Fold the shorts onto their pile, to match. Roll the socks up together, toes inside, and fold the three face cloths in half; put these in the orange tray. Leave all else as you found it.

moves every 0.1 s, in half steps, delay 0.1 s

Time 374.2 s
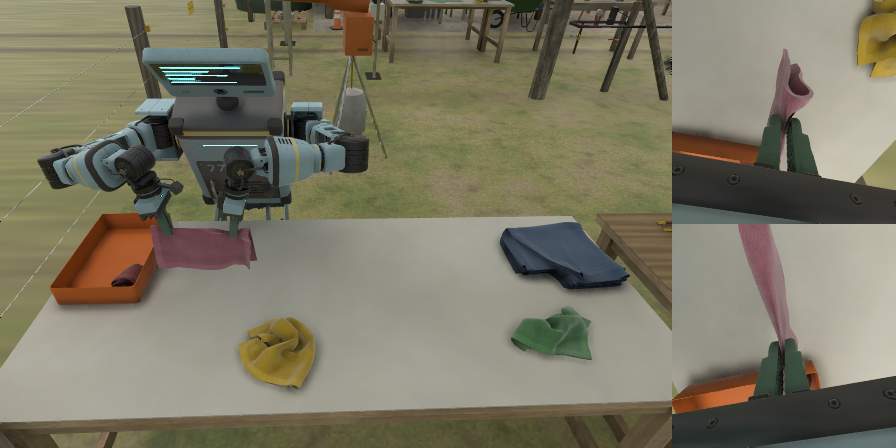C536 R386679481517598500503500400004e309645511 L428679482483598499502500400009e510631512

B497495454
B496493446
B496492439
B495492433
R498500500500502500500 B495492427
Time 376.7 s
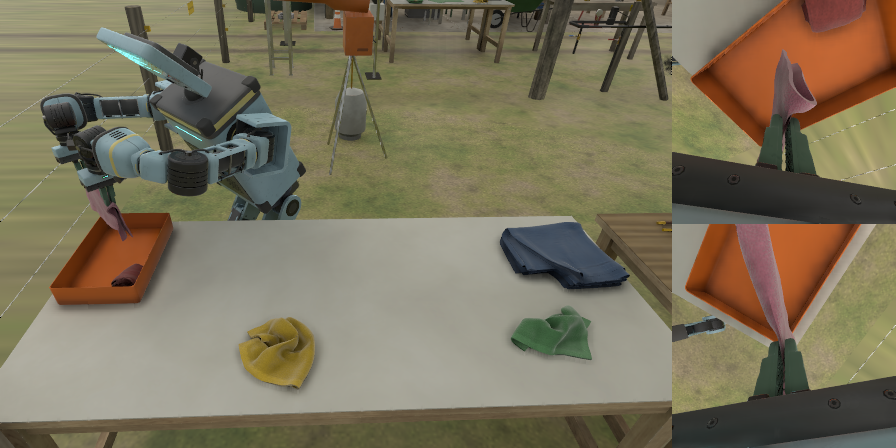C536 R299679548513598488431500428004e266645625 L330679519488599512431500428006e408631482

hold
hold
hold
hold
hold
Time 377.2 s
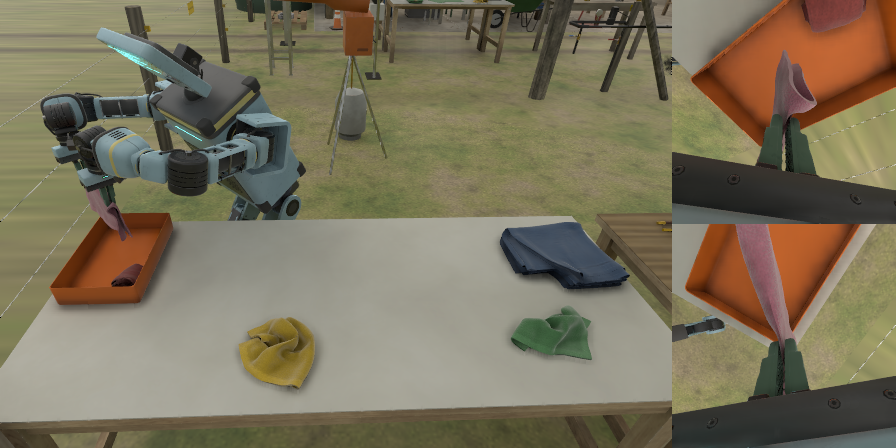C536 R299679548513598488431500428004e266645625 L330679519488599512431500428006e408631482

hold
R503504494500514500500 L488504484500514500500
R506506492500528500500 L472506468500528500500
R507508490500534500500 L467508463500534500500
R507508490500534500500 L468508461499534501500
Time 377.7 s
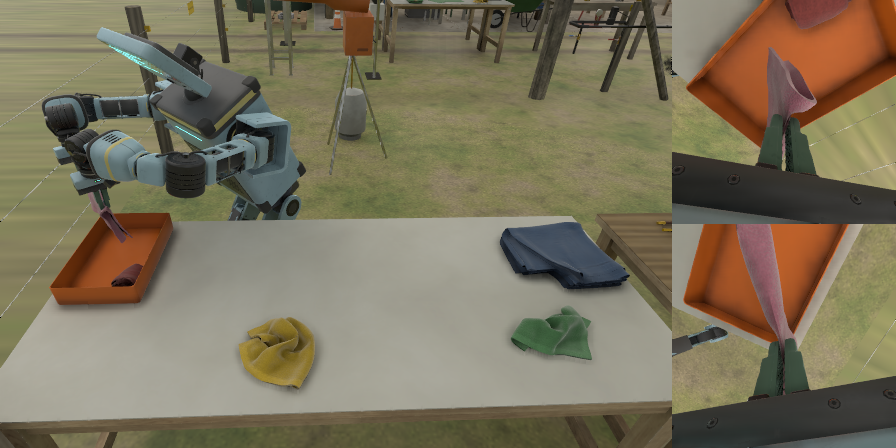C536 R300680547511599487422500438004e267645624 L326680514490598514422500438006e406633482

R507508490500532500500 L470508463499532501500
R507508490499532499500 L468508464500534500500
R506508492499534499500 L464510471500534500500
R504510493500534500500 L459512478499534501500
R504510493500534500500 L457510481497534500500e454500530
